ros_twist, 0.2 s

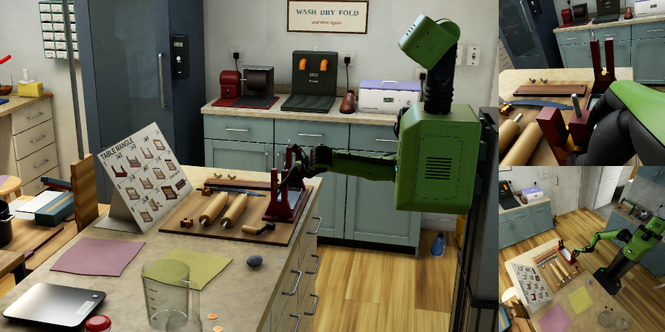R 474 -446 142, 67 -4 -74, -7 -100 -2, 14, tips 15 26 124, 15 65 125, 6 45 62, -10 43 56. Base. Camera 222 1441 889, 18 -92 -34, -98 -19 -1

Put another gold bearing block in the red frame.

twist: {linear: {x: 0.004, y: 0.001, z: -0.100}, angular: {x: 0.00, y: 0.00, z: 0.00}}
gripper: {position: 0.000}
thumb: {thumb_x: 0.000, thumb_y: 0.000, thumb_z: 0.000}
index: {index_x: 0.000, index_y: 0.000, index_z: 0.000}
middle: {middle_x: 0.000, middle_y: 0.000, middle_z: 0.000}
ring: {ring_x: 0.000, ring_y: 0.000, ring_z: 0.000}
cmd_vel: {linear: {x: 0.000, y: 0.000}, angular: {z: 0.00}}
